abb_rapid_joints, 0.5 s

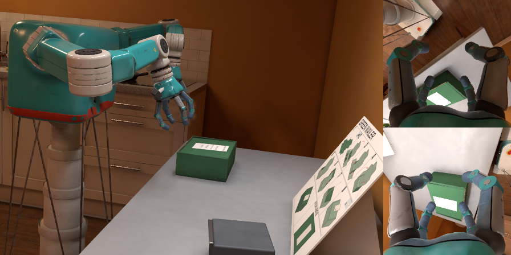R joints 60 66 -47 134 70 -90 -49, 416 -227 190, 39 9 -92, -55 82 -15, 65, tips 0 -39 124, 40 0 124, 0 39 123, -40 0 123. L joints 92 68 -80 133 100 -81 -7, 328 210 188, -1 1 -100, 0 100 1, 76, tips 0 45 123, 44 0 123, 0 -44 123, -45 0 123. Torso joints 437. Base. Camera 548 -1447 433, -7 98 -21, 99 9 9
T_ROB_R: MoveAbsJ [60.4,66.0,-46.9,133.6,69.9,-89.6,-49.2], vmax, fine, tool0;
T_ROB_R: g_MoveTo 65.2;
T_ROB_R: Set_thumb [0.0,-39.3,123.6];
T_ROB_R: Set_index [39.7,0.0,123.5];
T_ROB_R: Set_middle [0.0,39.3,123.0];
T_ROB_R: Set_ring [-39.6,0.0,123.2];
T_ROB_L: MoveAbsJ [91.7,68.4,-79.8,133.3,99.9,-80.8,-7.1], vmax, fine, tool0;
T_ROB_L: g_MoveTo 75.7;
T_ROB_L: Set_thumb [0.0,44.9,123.2];
T_ROB_L: Set_index [44.4,0.0,123.1];
T_ROB_L: Set_middle [0.0,-44.3,122.9];
T_ROB_L: Set_ring [-45.0,0.0,123.1];
Set_torso [436.5];
Set_base [0.0,0.0,0.0];

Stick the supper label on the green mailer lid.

Stop;
